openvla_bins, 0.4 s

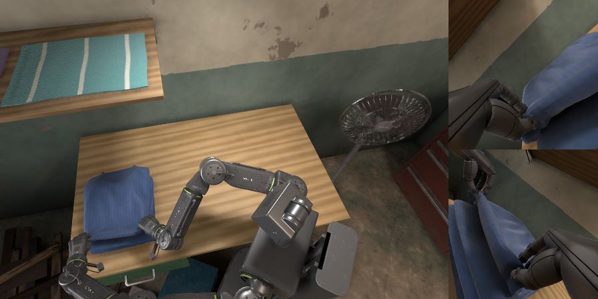R -331 323 1110, -35 31 88, -72 -70 -4, 2, tips 15 31 105, 18 48 107, 1 42 107, -11 39 103, -23 40 92. L -543 360 1077, -16 11 98, 24 97 -7, 0, tips 19 -31 104, 17 -45 106, 7 -42 106, -11 -38 102, -23 -40 92. Base. Camera 1202, 2 -58 -82

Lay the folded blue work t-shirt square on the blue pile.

130 138 130 122 131 120 0 128 128 128 128 128 128 128 128 128 128 128 128 128 128 128 129 139 129 124 129 129 0 128 128 128 128 128 128 128 128 128 128 128 128 128 128 128 128 128 128
